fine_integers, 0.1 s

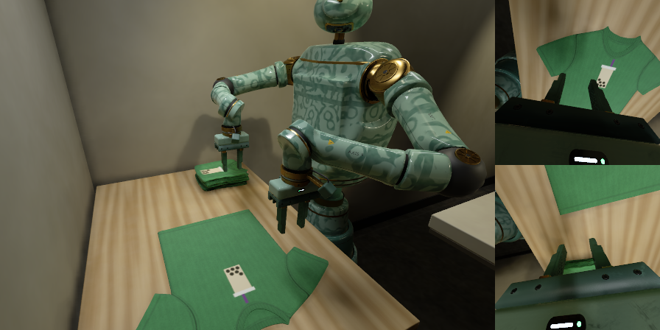R 408 -56 172, 1 0 -100, 100 3 1, 44. L 396 323 174, 1 -1 -100, 100 3 1, 44. Base. Camera 698 764 560, -36 -84 -40, -92 39 0
40849,-5641,17189,21840,22504,92,4401,39592,32269,17407,21839,22459,7,4398,0,0,0

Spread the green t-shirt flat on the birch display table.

40800,-5617,17215,21836,22501,96,4401,39542,32293,17424,21835,22456,12,4398,274,630,0
